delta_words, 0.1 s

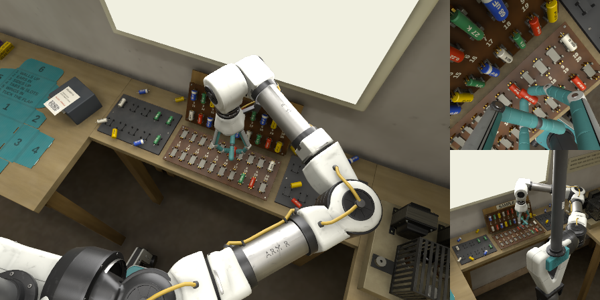R 10 815 432, 8 100 -1, -11 0 -99, 38, tips 0 53 154, 11 5 200, -11 4 200. Base. Camera 873, -2 88 47, 100 2 0

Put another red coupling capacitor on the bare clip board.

R left 38 down 12 away 33 tipaway 2 cw 12 tipright 1 close 14t500500500i488499496m512499496 B500500500
